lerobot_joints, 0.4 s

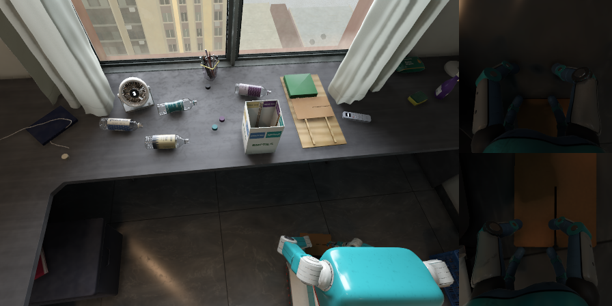R joints 30 22 -47 73 37 -44 84, 333 -113 53, 2 38 -92, 67 -70 -27, 59, tips 0 -36 123, 36 0 123, 0 37 123, -36 0 123. L joints 56 16 -90 54 -141 45 117, 348 122 13, 0 1 -100, 75 66 1, 70, tips 0 42 123, 42 0 123, 0 -41 123, -41 0 123. Torso joints 13. Base. Camera 17 676 1930, 50 -3 -87, 0 -100 4
{"right_j1.pos": 30.0, "right_j2.pos": 22.1, "right_j3.pos": -47.1, "right_j4.pos": 72.7, "right_j5.pos": 36.8, "right_j6.pos": -43.5, "right_j7.pos": 84.4, "right_grip.pos": 47, "right_thumb_x.pos": 0.0, "right_thumb_y.pos": -35.9, "right_thumb_z.pos": 123.0, "right_index_x.pos": 35.7, "right_index_y.pos": 0.0, "right_index_z.pos": 123.0, "right_middle_x.pos": 0.0, "right_middle_y.pos": 36.8, "right_middle_z.pos": 122.9, "right_ring_x.pos": -36.4, "right_ring_y.pos": 0.0, "right_ring_z.pos": 122.8, "left_j1.pos": 56.4, "left_j2.pos": 16.2, "left_j3.pos": -90.3, "left_j4.pos": 53.7, "left_j5.pos": -140.8, "left_j6.pos": 45.2, "left_j7.pos": 117.3, "left_grip.pos": 55, "left_thumb_x.pos": 0.0, "left_thumb_y.pos": 41.7, "left_thumb_z.pos": 122.9, "left_index_x.pos": 41.7, "left_index_y.pos": 0.0, "left_index_z.pos": 123.3, "left_middle_x.pos": 0.0, "left_middle_y.pos": -41.4, "left_middle_z.pos": 122.9, "left_ring_x.pos": -41.0, "left_ring_y.pos": 0.0, "left_ring_z.pos": 123.5, "t1.pos": 12.6, "forward.pos": 0.0, "left.pos": 0.0, "turn_left.pos": 0.0}

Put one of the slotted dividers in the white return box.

{"right_j1.pos": 28.4, "right_j2.pos": 26.6, "right_j3.pos": -46.6, "right_j4.pos": 78.3, "right_j5.pos": 49.6, "right_j6.pos": -39.9, "right_j7.pos": 76.1, "right_grip.pos": 35, "right_thumb_x.pos": 0.0, "right_thumb_y.pos": -35.8, "right_thumb_z.pos": 123.4, "right_index_x.pos": 35.6, "right_index_y.pos": 0.0, "right_index_z.pos": 123.3, "right_middle_x.pos": 0.0, "right_middle_y.pos": 30.9, "right_middle_z.pos": 122.0, "right_ring_x.pos": -33.9, "right_ring_y.pos": 0.0, "right_ring_z.pos": 122.4, "left_j1.pos": 56.4, "left_j2.pos": 15.9, "left_j3.pos": -90.3, "left_j4.pos": 53.3, "left_j5.pos": -140.6, "left_j6.pos": 45.1, "left_j7.pos": 117.1, "left_grip.pos": 57, "left_thumb_x.pos": 0.0, "left_thumb_y.pos": 41.5, "left_thumb_z.pos": 122.9, "left_index_x.pos": 42.3, "left_index_y.pos": 0.0, "left_index_z.pos": 123.1, "left_middle_x.pos": 0.0, "left_middle_y.pos": -43.9, "left_middle_z.pos": 123.3, "left_ring_x.pos": -43.9, "left_ring_y.pos": 0.0, "left_ring_z.pos": 123.5, "t1.pos": 12.4, "forward.pos": 0.1, "left.pos": 0.0, "turn_left.pos": 0.0}
